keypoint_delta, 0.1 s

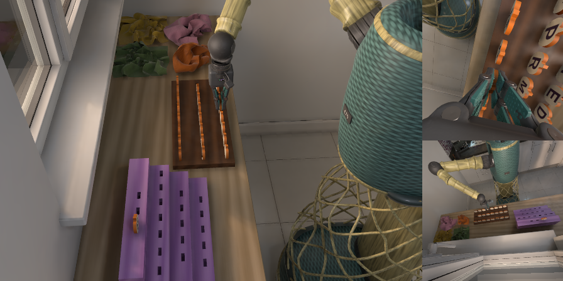R 40 963 1208, 0 100 0, -100 0 -8, 7. Camera 1026, 1 69 72, 100 -1 0

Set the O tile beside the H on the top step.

R496465488493501499506501500
